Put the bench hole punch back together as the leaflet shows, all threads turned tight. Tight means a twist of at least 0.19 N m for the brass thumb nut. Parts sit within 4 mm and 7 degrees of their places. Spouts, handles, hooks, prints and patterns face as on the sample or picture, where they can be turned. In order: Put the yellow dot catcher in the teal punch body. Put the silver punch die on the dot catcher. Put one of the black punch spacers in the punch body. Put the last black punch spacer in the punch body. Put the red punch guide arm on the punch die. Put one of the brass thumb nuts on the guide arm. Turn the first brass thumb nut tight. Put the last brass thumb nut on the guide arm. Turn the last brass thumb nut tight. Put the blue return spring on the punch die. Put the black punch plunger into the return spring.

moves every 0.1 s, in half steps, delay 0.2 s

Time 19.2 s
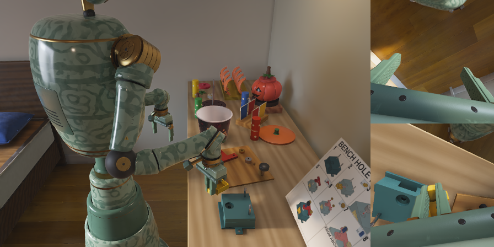C529 R514680441500600500450500587013e446625415 L465692562500600500428500569110e393636551

R483530488500524500500
R495542495500510500500
R500548500500502500500
R500538500
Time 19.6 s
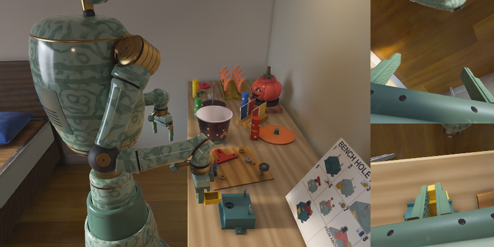C529 R506683434500600500488500599013e435624420 L465692562500600500428500569110e393636551

R500520500
R500508502
hold
hold
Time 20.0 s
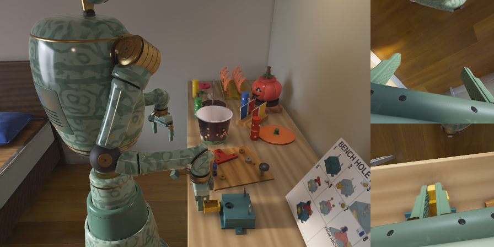C529 R506691434500600500489500599013e436625422 L465692562500600500428500569110e393636551

hold
hold
R499502490
R500506482
R501508478
